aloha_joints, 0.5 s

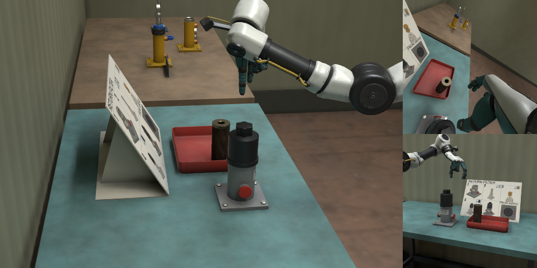R joints 65 5 51 -38 -113 79, 594 -380 297, 0 0 -100, -16 -99 0, 76, tips 15 1 124, 24 92 126, 7 92 126, -10 40 66, -22 39 59. Torso joints 382. Base. Camera 665 947 783, 2 -90 -43, -100 -4 2
[1.140, 0.082, 0.882, -0.669, -1.970, 1.379, 0.79, 0.015, 0.001, 0.124, 0.024, 0.092, 0.126, 0.007, 0.092, 0.126, -0.010, 0.040, 0.066, -0.022, 0.039, 0.059, 0.382, 0.000, 0.000, 0.000]

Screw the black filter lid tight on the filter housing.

done
